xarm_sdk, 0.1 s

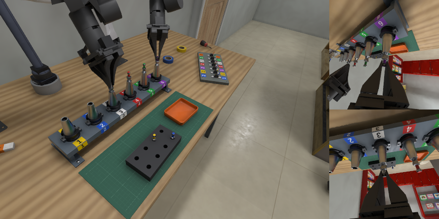R 337 34 152, 59 -4 -81, 5 100 -2, 9. L 356 275 153, 44 -53 -73, 78 63 1, 10. Camera 686 -269 472, -32 65 -69, 85 52 9
right.set_servo_cartesian([336.6, 34.0, 152.5, -178.7, 36.2, 178.0])
right.set_gripper_position(107)
left.set_servo_cartesian([356.0, 274.5, 153.3, 178.9, 43.1, 128.0])
left.set_gripper_position(108)

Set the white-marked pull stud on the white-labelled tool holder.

right.set_servo_cartesian([336.2, 34.2, 152.2, -179.1, 36.1, 169.3])
right.set_gripper_position(277)
left.set_servo_cartesian([357.0, 274.4, 152.1, 179.0, 43.1, 110.6])
left.set_gripper_position(232)
